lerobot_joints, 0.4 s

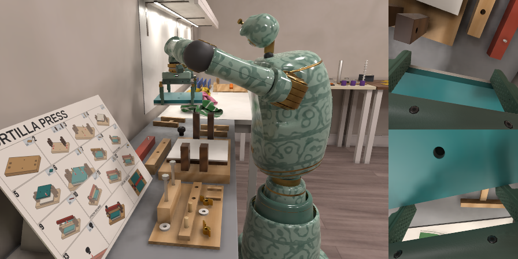R joints 128 40 -97 107 -111 119 116, 477 -180 183, 0 -6 -100, 100 0 0, 110. L joints 125 16 -93 93 -109 118 127, 478 40 182, -1 7 -100, 100 0 -1, 110. Torso joints 228. Base. Camera 374 1142 397, 3 -96 -29, -100 -3 -1
{"right_j1.pos": 128.5, "right_j2.pos": 39.7, "right_j3.pos": -97.1, "right_j4.pos": 106.6, "right_j5.pos": -110.8, "right_j6.pos": 119.3, "right_j7.pos": 115.7, "right_grip.pos": 100, "left_j1.pos": 125.0, "left_j2.pos": 16.0, "left_j3.pos": -93.2, "left_j4.pos": 92.9, "left_j5.pos": -108.9, "left_j6.pos": 118.0, "left_j7.pos": 126.8, "left_grip.pos": 100, "t1.pos": 228.5, "forward.pos": 0.0, "left.pos": 0.0, "turn_left.pos": 0.0}

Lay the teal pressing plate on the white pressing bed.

{"right_j1.pos": 128.1, "right_j2.pos": 39.1, "right_j3.pos": -96.1, "right_j4.pos": 106.5, "right_j5.pos": -110.0, "right_j6.pos": 118.6, "right_j7.pos": 116.2, "right_grip.pos": 100, "left_j1.pos": 124.8, "left_j2.pos": 15.2, "left_j3.pos": -92.3, "left_j4.pos": 92.4, "left_j5.pos": -108.7, "left_j6.pos": 117.3, "left_j7.pos": 127.5, "left_grip.pos": 100, "t1.pos": 228.7, "forward.pos": 0.0, "left.pos": 0.0, "turn_left.pos": 1.6}
